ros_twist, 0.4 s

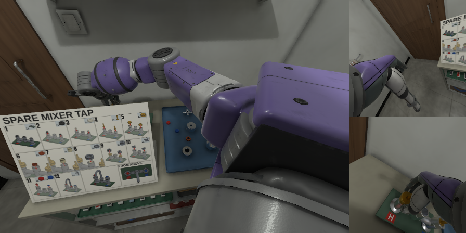R 649 -325 94, 0 0 -100, 56 -83 0, 38, tips 15 20 124, 24 73 125, 6 73 125, -10 43 56. L 401 291 319, 0 0 -100, -100 0 0, 96, tips 15 12 123, 21 -106 124, 4 -106 125, -13 -107 122. Base. Head -59 43. Camera 123 -72 485, 37 -64 -68, -86 -51 0

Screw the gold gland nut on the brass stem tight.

right_twist: {linear: {x: -0.004, y: 0.000, z: -0.004}, angular: {x: 0.03, y: 0.00, z: 1.81}}
right_gripper: {position: 0.046}
right_thumb: {thumb_x: -0.001, thumb_y: -0.005, thumb_z: 0.000}
right_index: {index_x: 0.000, index_y: 0.009, index_z: 0.000}
right_middle: {middle_x: 0.000, middle_y: 0.011, middle_z: 0.000}
right_ring: {ring_x: 0.000, ring_y: -0.005, ring_z: 0.020}
left_twist: {linear: {x: 0.000, y: 0.000, z: 0.000}, angular: {x: 0.00, y: 0.00, z: 0.00}}
left_gripper: {position: 0.096}
left_thumb: {thumb_x: 0.000, thumb_y: 0.000, thumb_z: 0.000}
left_index: {index_x: 0.000, index_y: 0.000, index_z: 0.000}
left_middle: {middle_x: 0.000, middle_y: 0.000, middle_z: 0.000}
left_ring: {ring_x: 0.000, ring_y: 0.000, ring_z: 0.000}
cmd_vel: {linear: {x: 0.000, y: 0.000}, angular: {z: 0.000}}
head: {pan: 0.00, tilt: 0.00}
